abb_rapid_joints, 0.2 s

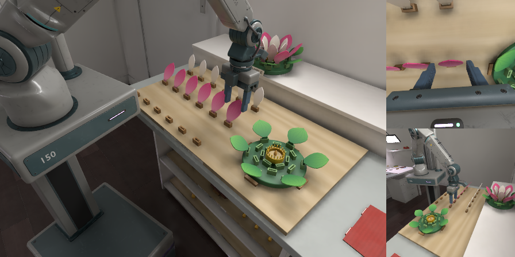R joints -36 51 26 96 -31 44 1, 375 434 93, -1 -5 -100, 97 -22 0, 61. Torso joints 573. Base. Camera 689 -186 549, -48 61 -63, 79 61 -2
MoveAbsJ [-36.3,50.6,25.9,95.5,-31.0,44.1,0.8], vmax, fine, tool0;
g_MoveTo 61.0;
Set_torso [572.7];
Set_base [0.0,0.0,0.0];

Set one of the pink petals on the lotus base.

MoveAbsJ [-36.8,52.0,25.1,95.5,-31.7,42.5,1.2], vmax, fine, tool0;
Set_base [0.2,0.0,0.0];
